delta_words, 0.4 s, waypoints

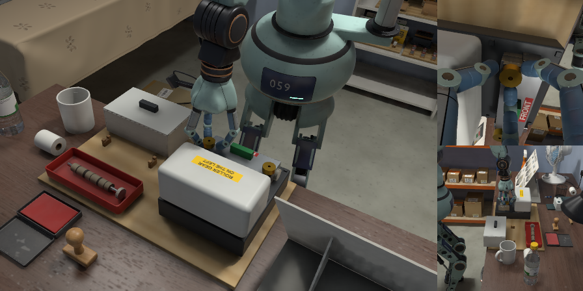R 6 529 630, -5 100 -8, 79 9 61, 30, tips 0 -24 147, 20 11 146, -20 12 147. Base. Camera 648, 3 65 76, 100 -5 0

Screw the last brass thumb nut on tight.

R up 1 tipaway 0 close 11t500507500i496498501m504497500 B500499500
